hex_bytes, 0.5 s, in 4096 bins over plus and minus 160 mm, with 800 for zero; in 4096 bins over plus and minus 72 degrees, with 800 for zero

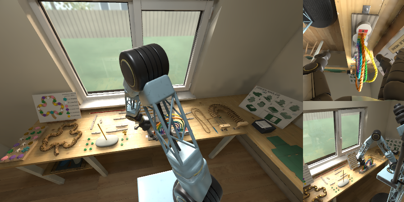R 24 757 507, 56 83 8, -14 0 99, 141, tips 0 -83 176, 30 125 157, 0 81 178, -30 125 157. Base. Camera 905, 0 65 76, 100 0 0

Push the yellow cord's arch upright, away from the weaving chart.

8277E4A0B7FD7F780913C800800800800800800800800800800800800800800800
